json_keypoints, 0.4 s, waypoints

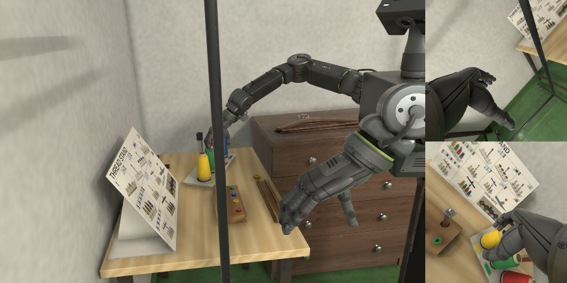R 585 -259 168, 0 -1 -100, 97 23 0, 52, tips 12 7 104, 20 71 105, 5 72 105, -8 33 56, -18 33 50. L 369 421 317, 0 0 -100, -100 0 0, 81, tips 13 10 103, 18 -89 104, 3 -90 105, -11 -90 102, -24 -88 86. Base. Camera 476 829 605, 11 -93 -35, -99 -10 -6
{"right": {"points": [585.6, -258.6, 287.8, 550.1, -267.7, 167.9, 620.5, -251.2, 167.6], "thumb": [12.5, 6.6, 104.4], "index": [19.9, 71.5, 105.1], "middle": [5.3, 71.6, 105.2], "ring": [-8.1, 33.5, 55.5], "little": [-18.2, 32.9, 49.6]}, "left": {"points": [369.7, 421.6, 437.4, 319.2, 421.5, 317.6, 419.8, 421.5, 317.3], "thumb": [12.6, 10.3, 103.3], "index": [17.7, -89.0, 104.3], "middle": [3.3, -89.5, 105.3], "ring": [-10.6, -90.1, 102.1], "little": [-23.7, -87.9, 85.8]}, "base": [0.0, 0.0, 0.000]}

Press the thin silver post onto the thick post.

{"right": {"points": [578.9, -148.9, 272.0, 543.3, -155.1, 151.9, 614.7, -141.9, 152.0], "thumb": [12.5, 6.0, 104.4], "index": [19.9, 71.6, 105.1], "middle": [5.3, 71.7, 105.3], "ring": [-8.1, 33.4, 55.6], "little": [-17.9, 32.9, 48.9]}, "left": {"points": [369.8, 422.4, 437.2, 319.3, 422.2, 317.2, 419.9, 422.2, 317.1]}, "base": [0.0, -0.1, 0.000]}
